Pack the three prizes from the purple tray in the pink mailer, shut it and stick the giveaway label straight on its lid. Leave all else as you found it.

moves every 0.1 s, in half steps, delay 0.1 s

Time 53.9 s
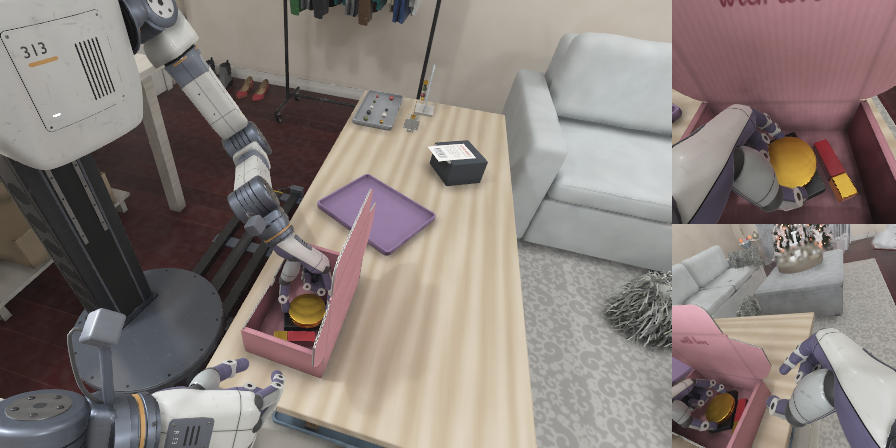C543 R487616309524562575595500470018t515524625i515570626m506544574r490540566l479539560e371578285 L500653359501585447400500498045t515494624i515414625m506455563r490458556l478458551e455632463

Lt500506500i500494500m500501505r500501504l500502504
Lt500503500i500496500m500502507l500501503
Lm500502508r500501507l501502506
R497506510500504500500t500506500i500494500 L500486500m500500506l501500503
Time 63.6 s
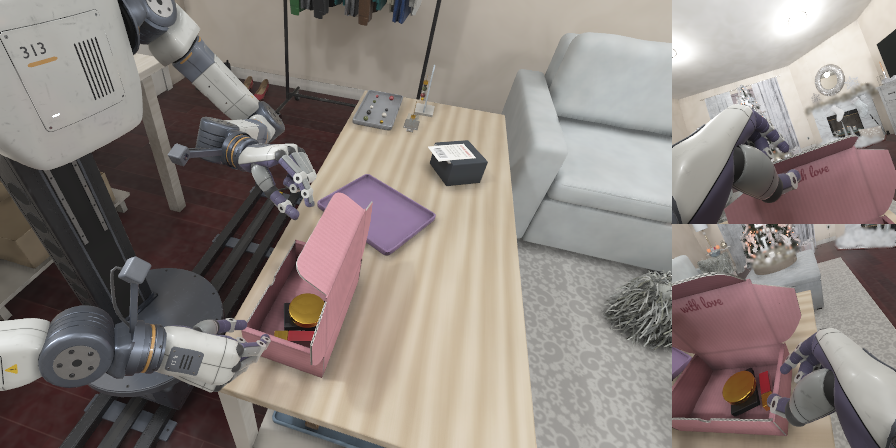C543 R479633332539561569587500451015t515527624i515570625m506544574r490540566l479539559e365581285 L496600371554555437440578516014t515473624i515433626m507456574r490460566l479461560e462626482

R512484469 L509516552496508526500
R510486469500498500500i500499500e554396501 L510512541497506520500e498486536
R506490472500496500500e555402507 L510510535497504518500e501476548
R504486466500496500500e545412511 L510512533497504516500e501470552
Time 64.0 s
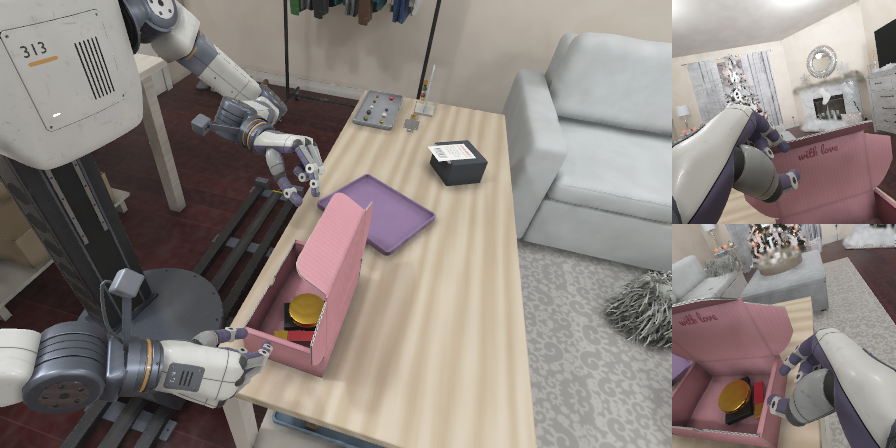C543 R481629326536560571589500455015t515526624i515568625m506544574r490540566l479539559e373562283 L497603382540562432427566517014t515473624i515433626m507456574r490460566l479461560e461622496

R508486467500494500500e545432515 L519514543495506520500
R518484463502492500500e545450517 L529524554496510530500
R534476460502492500500e545466517 L544526563494510536500
R542476465502492500500e543482515 L556528561494510538500
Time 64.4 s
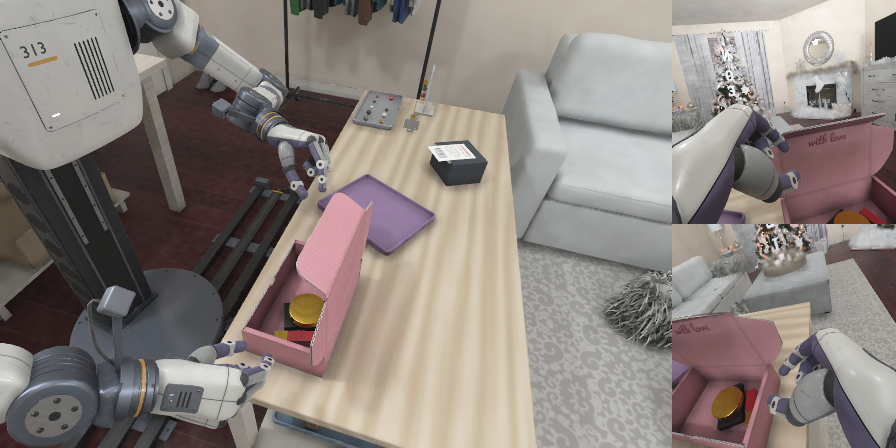C543 R483625319534559573591499458015t515526624i515568625m506544574r490540566l479539559e382547286 L500606391527565429418554519014t515473624i515433626m507456574r490460566l479461560e462614509

R548480473502492500500e543494515 L561530552494510538500
R553482479502490500500e551500519 L569528542492510539500
R557484483502490500500e555502523 L574530530492510539500
R559484484502492500500e553508523 L581530513492512541500
